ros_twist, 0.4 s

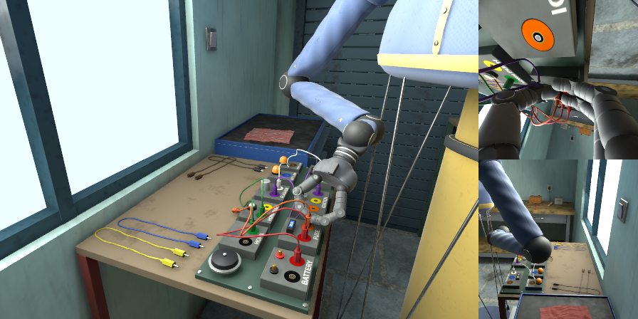R 357 -19 51, 57 37 -73, -69 71 -18, 0, tips 0 -11 160, 15 -1 157, -15 16 163. Base. Camera 600 581 453, -10 -93 -36, -99 10 1

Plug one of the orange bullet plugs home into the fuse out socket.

twist: {linear: {x: -0.001, y: 0.005, z: 0.011}, angular: {x: -0.10, y: 0.14, z: 0.06}}
gripper: {position: 0.021}
thumb: {thumb_x: 0.000, thumb_y: -0.074, thumb_z: 0.032}
index: {index_x: 0.000, index_y: 0.075, index_z: 0.021}
middle: {middle_x: 0.000, middle_y: 0.063, middle_z: 0.024}
cmd_vel: {linear: {x: 0.000, y: 0.000}, angular: {z: 0.000}}
